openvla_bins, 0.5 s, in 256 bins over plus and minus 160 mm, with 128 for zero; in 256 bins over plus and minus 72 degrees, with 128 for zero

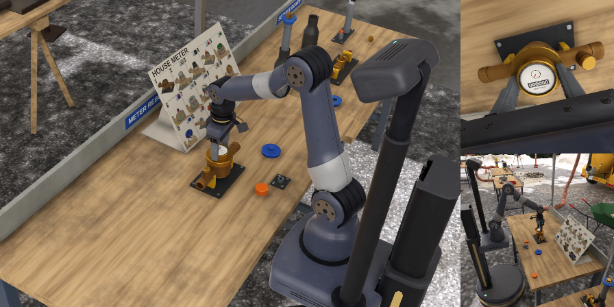R -32 -10 1875, -6 76 65, -43 57 -70, 59. Base. Camera 1314, 6 -76 -64

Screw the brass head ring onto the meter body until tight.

128 128 127 128 134 133 170 128 128 128
